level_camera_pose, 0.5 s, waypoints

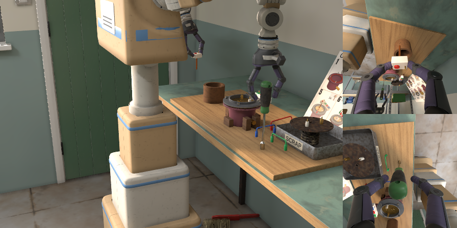R 287 386 1244, 0 100 0, -96 0 -27, 50, tips 0 -34 147, 0 33 147. L 106 373 1842, 29 88 -39, 80 0 60, 31, tips 0 24 146, 0 -23 146. Base. Camera 591, 0 34 94, 100 1 0
R572597561500600500404500473050t500500500i500500500 L526593710529588461580500560031t500500500i500500500 B500500500

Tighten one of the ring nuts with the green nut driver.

R571601561500600500404500527051 L527593710529588461580500560016t500489496i500516494 B500499500
